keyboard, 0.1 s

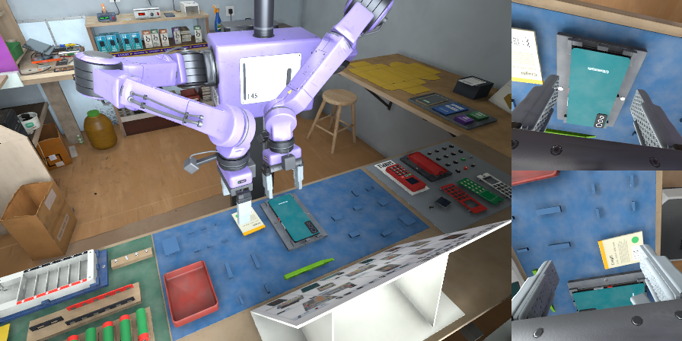R -47 479 473, 0 100 0, -41 0 91, 94. L 80 540 593, 9 97 -20, 91 0 41, 84. Base. Camera 618, 0 62 78, 100 0 0

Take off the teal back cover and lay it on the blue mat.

L> f6 w1
